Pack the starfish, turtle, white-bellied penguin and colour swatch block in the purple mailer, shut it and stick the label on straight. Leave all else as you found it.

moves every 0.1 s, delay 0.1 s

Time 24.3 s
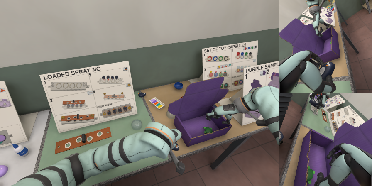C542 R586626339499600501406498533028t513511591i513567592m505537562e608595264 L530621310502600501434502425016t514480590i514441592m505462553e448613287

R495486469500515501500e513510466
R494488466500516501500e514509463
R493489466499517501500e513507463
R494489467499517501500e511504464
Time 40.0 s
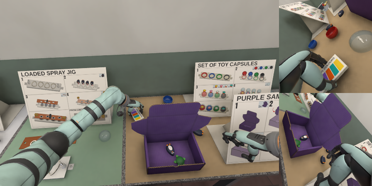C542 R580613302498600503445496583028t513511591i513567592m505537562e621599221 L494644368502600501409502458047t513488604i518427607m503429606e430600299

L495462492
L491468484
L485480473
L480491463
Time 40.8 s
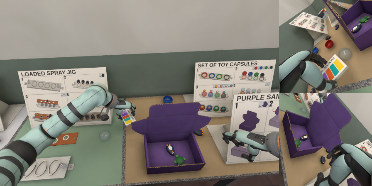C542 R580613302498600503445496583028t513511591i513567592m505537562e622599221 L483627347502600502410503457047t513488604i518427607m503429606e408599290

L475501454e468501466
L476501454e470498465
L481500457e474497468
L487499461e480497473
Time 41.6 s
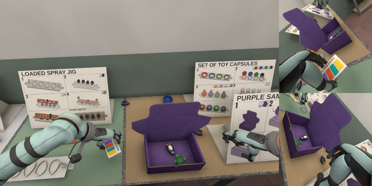C542 R581613303498600503445496583028t513511591i513567592m505537562e622599222 L471627313502600501410502456047t513488604i518427607m503429606e388600266

L542493495500499500500e534516526
L548492498e543517530
L550492499e546513531
L550492499e547509528
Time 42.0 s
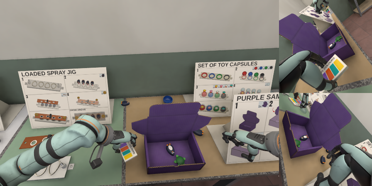C542 R581613303498600503445497583028t513511591i513567592m505537562e622599222 L489625310502600501410502456047t513488604i518427607m503429606e402606277

L549493499e547506524
L546496499e545505518
L538503499
L529511499
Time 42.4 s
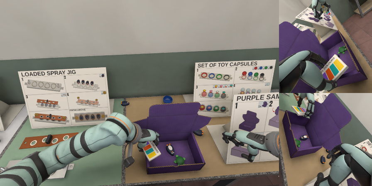C542 R580613303498600503445497583028t513511591i513567592m505537562e621599222 L510623310501600501410501456047t513488604i518427607m503429606e423609288

L517523499
L507532500
L501535500
L498535500
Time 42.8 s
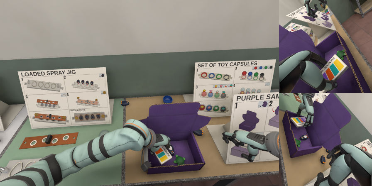C542 R580613303498600503445496583028t513511591i513567592m505537562e621599222 L520633310501600501410501456047t513488604i518427607m503429606e430613285

L498530499
L499522499
L499511499
L498502499
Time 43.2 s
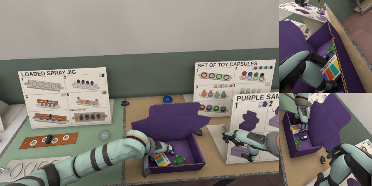C542 R580613303498600503445496583028t513511591i513567592m505537562e621599222 L520646310502600501410502456047t513488604i518427607m503429606e429617280

Lt498486498i499502500m502513497
hold
Lt499490499i499501500m501510498
Lt500496500i501500500m499504500
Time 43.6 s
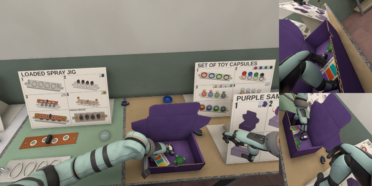C542 R580613303498600503445496583028t513511591i513567592m505537562e621599222 L520647310502600501410502456047t512488604i517427607m504429606e428617280

Lt501500500i501499500m499500500
Lt501501500i501498500m499498500
L499499499t501501500i500497501
Lt500502500i500497500m500498500
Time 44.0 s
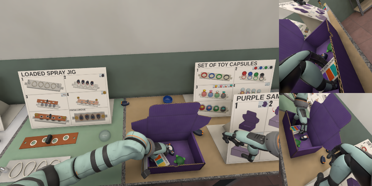C542 R580613303498600503445496583028t513511591i513567592m505537562e621599222 L520647310502600501410502456050t512490605i518426607m503427606e428617279

Lt500507500i500494500m500494500
Lt500509500i500493499
Li500493499
Lm500499499
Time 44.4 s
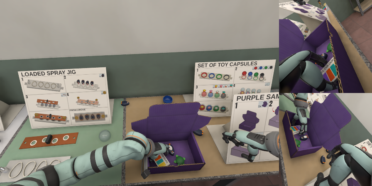C542 R580613303498600503445496583028t513511591i513567592m505537562e621599222 L520647310502600501410502456061t512495605i518420607m503423606e428617279

L499497500i500499499
L499488500i500501500
L498480499i500503499
L493482499i500503499
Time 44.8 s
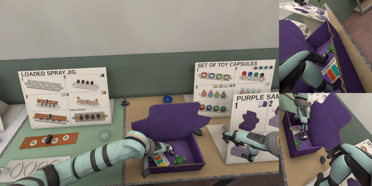C542 R580613303498600503445496583028t513511591i513567592m505537562e621599222 L520645310502600501410502456067t513499605i518417606m503422605e428616280

L487489500i500504499
L480495500500501500500i500502500
L473498501500502500500t500501500
L470499502500502500500
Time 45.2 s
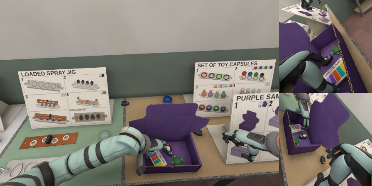C542 R580613303498600503445496583028t513511591i513567592m505537562e621599222 L514640310502600501410502456065t513499605i518422605m503422605e423615281

L470499502499502500500e473493493
L470499501499503500500e473492492
L469499501500503500500
L469499501500502500500
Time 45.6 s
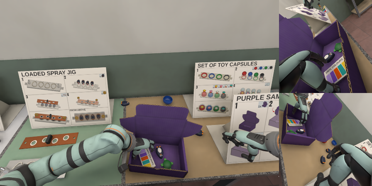C542 R580613303498600503445496583028t513511591i513567592m505537562e621599222 L501640311502600501409502460065t513499605i518422605m503422605e411612278

L469499502500502500500
L470499502500503500500t499501499
L471498501
L476494501500502500500
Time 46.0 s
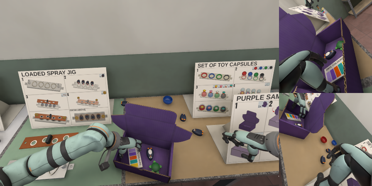C542 R580613303498600503445496583028t513511591i513567592m505537562e621599222 L488640312502600501407502463065t513499605i518422605m503422605e399606274

L484488501
L494477500500501501500t500501500
L500467498e497487514
L494466498500499500500
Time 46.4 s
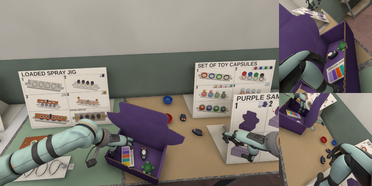C542 R581613303498600503445496583028t513511591i513567592m505537562e622599222 L481635313502600501406502465065t512500604i518422605m503422605e393599275

L482471498500498500500
L466481497499496500500
L453490497499494499500
L448494498500494499500e467470461
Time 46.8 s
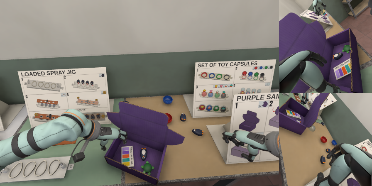C542 R580613302498600503445496583028t513511591i513567592m505537562e621599221 L473623312502600501408502462066t512500604i518422605m503422605e384589273

L448494498500494500500e471468460
L449495498500493500500e476464461
L449495499500492500500e481464461
L448495499501490500500e487469460
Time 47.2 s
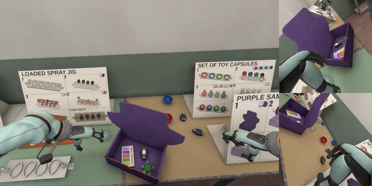C542 R581613303498600503445496583028t513511591i513567592m505537562e622599222 L451620311503600501412504453066t512500604i518422605m503422605e371574256

L451496499501489500500e492480462
L469497499500492501500
hold
hold
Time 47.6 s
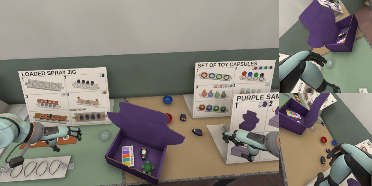C542 R581613303498600503445496583028t513511591i513567592m505537562e622599222 L432618311504600502419504441066t512500604i518422605m503422605e367565241

hold
hold
hold
hold
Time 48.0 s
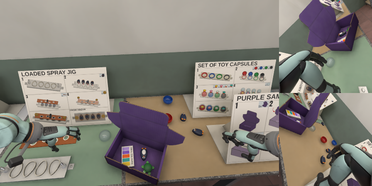C542 R581613303498600503445497583028t513511591i513567592m505537562e622599222 L431619311503600502419503441066t512500604i518422605m503422605e367564241

L500500499
hold
hold
hold
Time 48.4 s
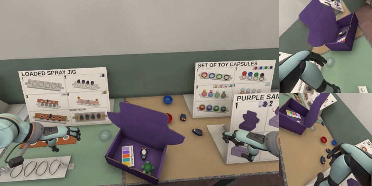C542 R581613303498600503445497583028t513511591i513567592m505537562e622599222 L431619312503600502419503441066t512500604i518422605m503422605e367565241

hold
B500497500
B500492501
B500487503
L504497498 B500482504
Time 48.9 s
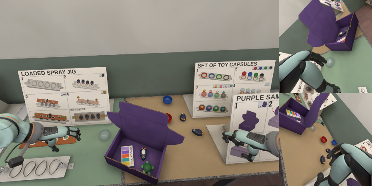C542 R581613303498600503445497583028t513511591i513567592m505537562e623599222 L432619311503600502419504441066t512500604i518422605m503422605e368565241

B500477504
B499472504
B499467506
B500462507
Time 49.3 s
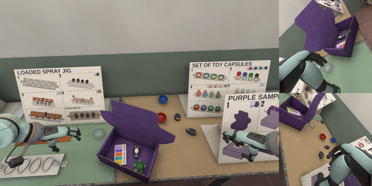C542 R581613303498600503445497583028t513511591i513567592m505537562e622599221 L432619311503600502419504441066t512500604i518422605m503422605e368565241

L501498499 B500458507
B500454508
B500449509
B499445509
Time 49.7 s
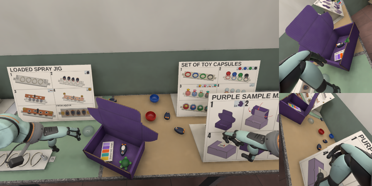C542 R581613303498600503445497583028t513511591i513567592m505537562e622599222 L432619311503600502419504441066t512500604i518422605m503422605e368565241

B499443510
B500440511
B500436511
B500434511
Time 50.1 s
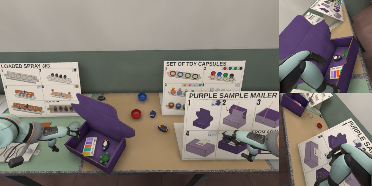C542 R581613303498600503445497583028t513511591i513567592m505537562e622599222 L432619312503600502419504441066t512500604i518422605m503422605e368565241

B500432512
B499430512
B499430512
B500428513
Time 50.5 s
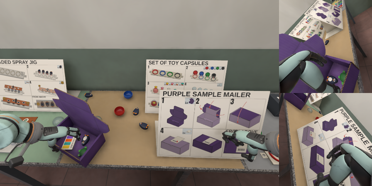C542 R581613303498600503445497583028t513511591i513567592m505537562e622599222 L432619311503600502419503441066t512500604i518422605m503422605e367565241

B500427513
B500428513
B500428513
B500428512
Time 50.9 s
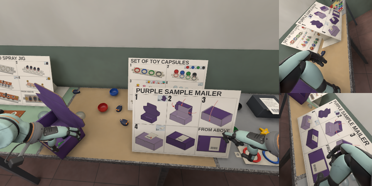C542 R581613303498600503445496583028t513511591i513567592m505537562e622599222 L431619312503600502419504441066t512500604i518422605m503422605e367565241

B499429512
B499431512
B500433512
B500435512
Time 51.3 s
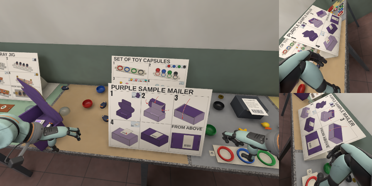C542 R580613303498600503445496583028t513511591i513567592m505537562e621599222 L431619312503600502419503441066t512500604i518422605m503422605e367565241

B500437511
B500440510
B499444510
B499448509
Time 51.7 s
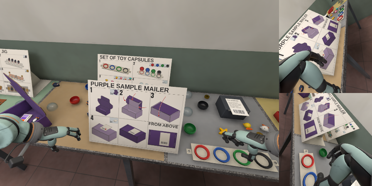C542 R580613303498600503445496583028t513511591i513567592m505537562e621599222 L431619311503600502419503441066t512500604i518422605m503422605e367565241

B500451508
B500455508
B500459508
B500464506
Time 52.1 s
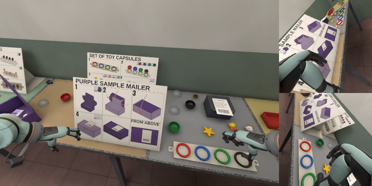C542 R580613303498600503445496583028t513511591i513567592m505537562e621599222 L431619312503600502419503441066t512500604i518422605m503422605e367565241

B499469505
B499474505
B500478504
B500483503
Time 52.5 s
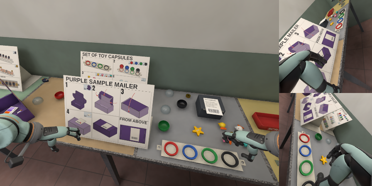C542 R580613303498600503445496583028t513511591i513567592m505537562e621599222 L431619311503600502419503441066t512500604i518422605m503422605e366565241

B500489502
B500495501
hold
hold
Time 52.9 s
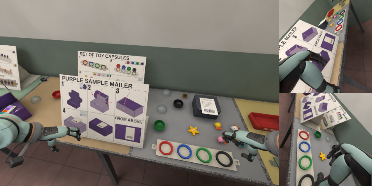C542 R580613303498600503445496583028t513511591i513567592m505537562e621599222 L431619311502600502419503441066t512500604i518422605m503422605e366565241

hold
hold
hold
hold
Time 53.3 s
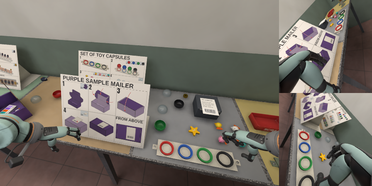C542 R581613303498600503445497583028t513511591i513567592m505537562e622599222 L432619311503600502419504441066t512500604i518422605m503422605e368565241

hold
hold
R494506519500498500500
R489514539500497500500
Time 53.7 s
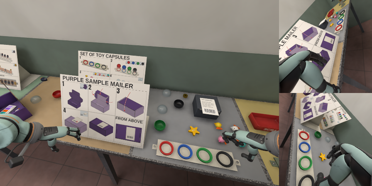C542 R581613303498600503445497583028t513511591i513567592m505537562e622599222 L432619311503600502419503441066t512500604i518422605m503422605e367565241

R488516546500497499500e482513544
R488516546500496499500e478513543
R487516546500496500500
R487515545501497500500
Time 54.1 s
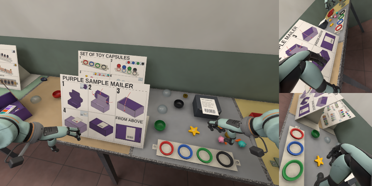C542 R576621322498600501441498580028t513511591i513567592m505537562e615604240 L432619311503600502419503441066t512500604i518422605m503422605e367565241

R487515544501497499500
R488515542501497499500
R493509526
R497501508501499500500
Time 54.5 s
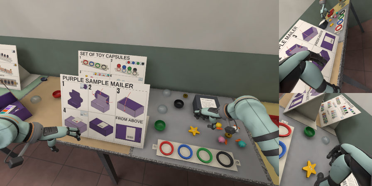C542 R570628342499600500436499577028t513511591i513567592m505537562e605604257 L432619311503600502419503441066t512500604i518422605m503422605e367565241

hold
R501498498
hold
hold
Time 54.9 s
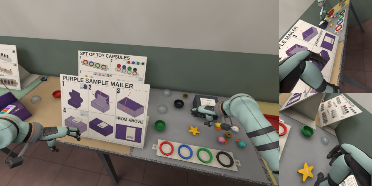C542 R569629344499600501436499577028t513511591i513567592m505537562e604604259 L432619311503600502419504441066t512500604i518422605m503422605e367565241

R501499500
R502499500
hold
hold
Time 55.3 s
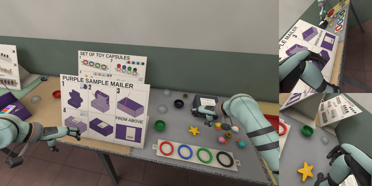C542 R570629344499600501436499577028t513511591i513567592m505537562e604604259 L432619311503600502419504441066t512500604i518422605m503422605e367565240

hold
R499513497e492509496
R496528496
R495531496
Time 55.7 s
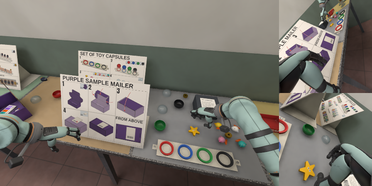C542 R569634343499600501436498577028t513511591i513567592m505537562e602606258 L432619311503600502419504441066t512500604i518422605m503422605e367565241

R496529496
R498526497
R499522498
R500519498
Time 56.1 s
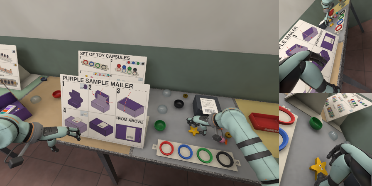C542 R568647343499600501436498577028t513511591i513567592m505537562e598611255 L432619311503600502419504441066t512500604i518422605m503422605e367565241

R500516499
R500509499
hold
hold
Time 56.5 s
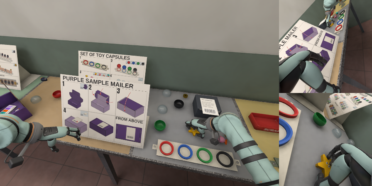C542 R568652343499600501436498577028t512511591i513567592m505537562e596612255 L432619311503600502419504441066t512500604i518422605m503422605e367565241

Rt501500500
Rt501503500i500497500
Rt502505500i501495500
hold
Rt501505500i500495500
Ri501495500
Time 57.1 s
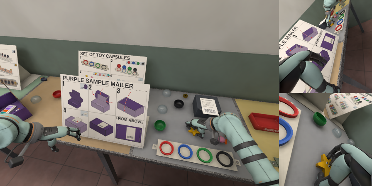C542 R568652343499600501436498577024t513514590i514563591m505537562e596612255 L432619311503600502419504441066t512500604i518422605m503422605e367565241

hold
Rt500497500i501495500
Ri500496500
Ri500496501
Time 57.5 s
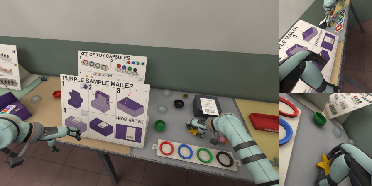C542 R568652343499600501436498577019t513516590i514559591m505537562e596613254 L432619311503600502419504441066t512500604i518422605m503422605e367565241

Ri500496501
Ri500496501
Ri500495500
Ri500495500
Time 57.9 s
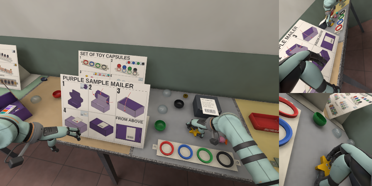C542 R568652343499600501436498577018t513514590i515554591m505537562e596612254 L432619311503600502419504441066t512500604i518422605m503422605e368565241

Ri500499500
Rt500502500i500499499m500500499
Rt501504500i501497498m500500497
Rt501505500i501496498
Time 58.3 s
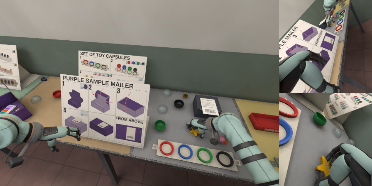C542 R568652343499600501436498577018t513514590i515553591m505537562e596613254 L432619311503600502419504441066t512500604i518422605m503422605e367565241

Ri501495498m500500497
Rt500505499i501493498m500500497
hold
Rm500500497
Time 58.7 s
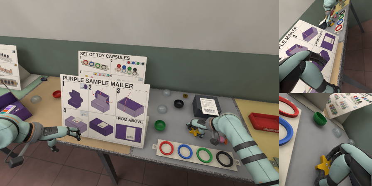C542 R568652343499600501436499577015t514518590i515553591m505537558e596612255 L432619311503600502419504441066t512500604i518422605m503422605e367565241

R500500499
R500493499
R500484499m500500498
R500470499
R499460498
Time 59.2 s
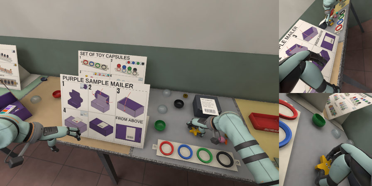C542 R568649342499600501436499577014t514518591i515553592m505537556e597612254 L432619311503600502419503441066t512500604i518422605m503422605e367565241

R494459494m500501498e508492505
R487463489
R477470483500501500500
R468477477
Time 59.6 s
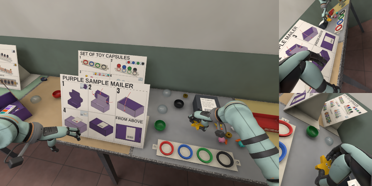C542 R565632340499600501436498577015t514518591i515554592m505538553e601608256 L432619311503600502419504441066t512500604i518422605m503422605e367565241

R464481472500501501500
R462483471e493505498
R460483470499501500500e490505502
R460483470e489504506
